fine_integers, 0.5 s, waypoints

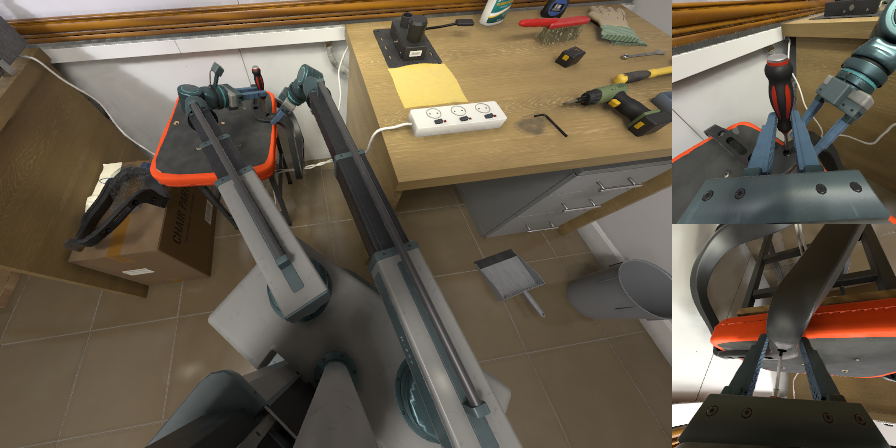R 508 692 592, -21 64 -74, -94 -35 -4, 47. L 492 728 689, 93 -12 -33, -13 -99 0, 20. Camera 11 40 1211, 36 27 -89, 59 -81 0
50756,69223,59173,-21311,14573,7842,4683,49221,72796,68859,25018,-1609,17669,1994

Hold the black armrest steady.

50849,69252,59158,-21144,14763,7826,3789,49272,72658,68811,27666,9812,19521,0
